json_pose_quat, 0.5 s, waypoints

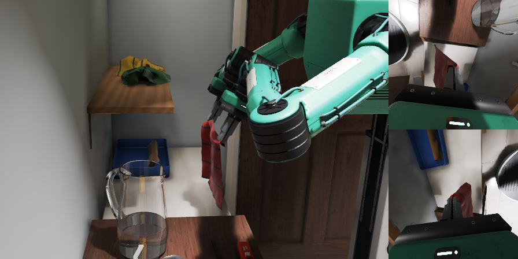R 440 -132 250, 45 -1 -89, -89 0 -45, 3. L 440 74 251, 45 0 -89, 89 0 45, 2. Base. Camera 639 1175 618, -10 -95 -30, -99 10 2
{"right": {"position": [0.440, -0.132, 0.250], "rotation": [0.160, -0.689, 0.687, -0.166], "gripper": 0.003}, "left": {"position": [0.440, 0.074, 0.251], "rotation": [0.164, 0.686, 0.690, 0.164], "gripper": 0.002}, "base": [0.000, 0.000, 0.000]}

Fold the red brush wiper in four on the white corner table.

{"right": {"position": [0.440, -0.132, 0.249], "rotation": [0.158, -0.689, 0.688, -0.164], "gripper": 0.004}, "left": {"rotation": [0.164, 0.686, 0.690, 0.165], "gripper": 0.003}}
